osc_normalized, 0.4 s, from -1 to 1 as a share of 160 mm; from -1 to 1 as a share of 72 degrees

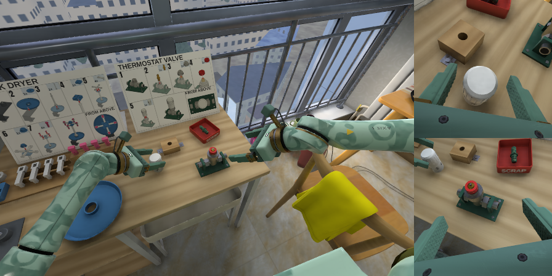R 461 -236 161, 57 46 -68, 63 -78 1, 105. L 572 44 66, 38 -70 -61, -88 -48 0, 70. Camera 149 -24 594, 64 -20 -74, -29 -96 0

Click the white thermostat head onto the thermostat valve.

[0.000, 0.000, 0.000, 0.000, 0.000, 0.000, -0.90, 0.040, -0.061, -0.191, 0.000, 0.000, 0.000, -0.28]
